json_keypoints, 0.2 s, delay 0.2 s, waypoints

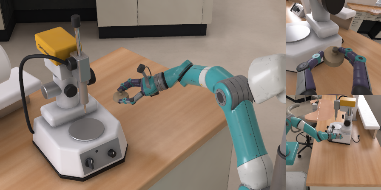R 610 -11 134, 70 61 -38, 69 -71 14, 39, tips 0 -29 122, 10 18 121, -10 31 123. Camera -337 886 1048, 56 -59 -58, -73 -68 -1
{"arm": {"points": [526.5, -84.1, 179.6, 589.6, 10.1, 130.3, 630.8, -31.8, 138.7], "thumb": [0.0, -29.3, 121.8], "index": [9.7, 17.8, 121.5], "middle": [-9.7, 31.2, 123.3]}}

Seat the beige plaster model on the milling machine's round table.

{"arm": {"points": [470.1, -36.6, 210.1, 523.6, 61.7, 161.3, 559.5, 34.9, 167.7], "thumb": [0.0, -18.9, 119.9], "index": [9.7, 17.5, 121.4], "middle": [-9.7, 16.4, 121.3]}}
